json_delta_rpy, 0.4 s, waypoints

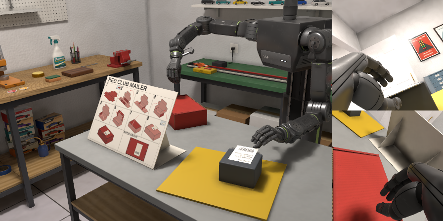R 524 -264 176, -7 14 -99, 78 63 3, 12, tips 13 27 105, 18 52 105, 3 52 105, -10 53 102, -23 54 92. L 570 363 93, 90 1 -43, -42 -28 -87, 28, tips 13 -19 104, 17 -59 105, 4 -60 105, -10 -60 102, -23 -62 92. Base. Camera 1342 1177 645, -43 -83 -36, -88 47 -4

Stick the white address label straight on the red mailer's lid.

{"right": {"position": {"x": 13.8, "y": -64.6, "z": -3.8}, "rotation": {"roll": -2.4, "pitch": 0.2, "yaw": 2.1}, "thumb": {"thumb_x": 0.1, "thumb_y": 0.0, "thumb_z": 0.0}, "index": {"index_x": 0.0, "index_y": 0.2, "index_z": 0.0}, "middle": {"middle_x": 0.0, "middle_y": 0.2, "middle_z": -0.5}, "ring": {"ring_x": 0.0, "ring_y": -0.1, "ring_z": 0.0}, "little": {"little_x": -0.1, "little_y": 0.2, "little_z": 0.0}}, "left": {"position": {"x": 33.0, "y": -1.2, "z": -4.4}, "rotation": {"roll": 0.0, "pitch": 0.0, "yaw": 0.1}, "thumb": {"thumb_x": 0.0, "thumb_y": 0.2, "thumb_z": 0.0}, "index": {"index_x": 0.0, "index_y": -0.2, "index_z": 0.0}, "little": {"little_x": 0.0, "little_y": 0.1, "little_z": 0.0}}}
